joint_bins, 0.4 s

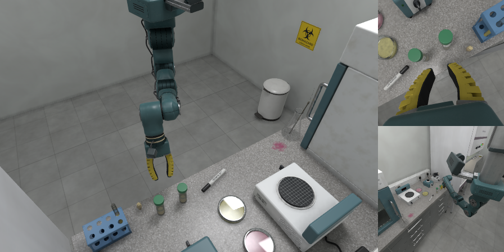R joints 34 8 69 43 3 -95 -7, 426 -348 1015, 37 -19 -91, -45 -89 0, 33. Torso joints 315. Base. Camera 861 -597 1739, -54 47 -70, 67 74 -2

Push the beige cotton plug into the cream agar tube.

127 125 129 130 128 127 129 89 128 114 59 128
